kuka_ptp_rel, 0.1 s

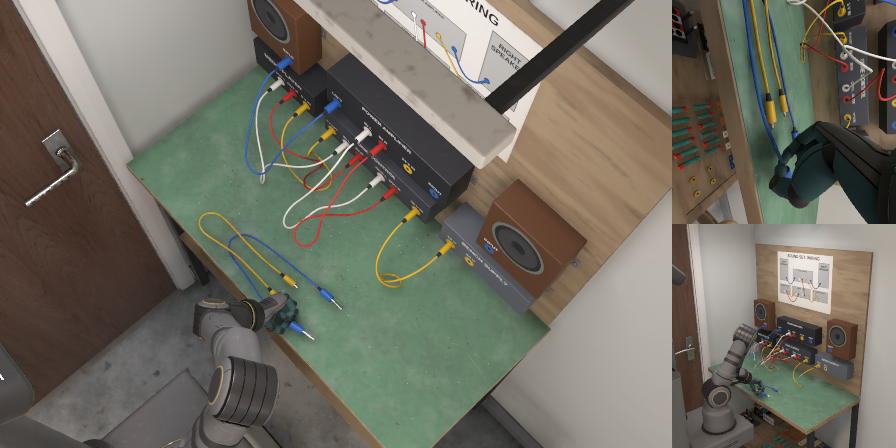R joints 14 31 57 137 77 -63 -84, 387 126 16, 13 -51 -85, 97 24 0, 0, tips 15 32 90, 16 44 92, 5 38 53. Torso joints 539. Base. Camera 158 -264 1593, 26 29 -92, 74 -67 0

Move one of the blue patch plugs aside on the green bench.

PTP_REL {A1 -0.47, A2 0.80, A3 -0.71, A4 -0.19, A5 -0.80, A6 -0.27, A7 0.48}
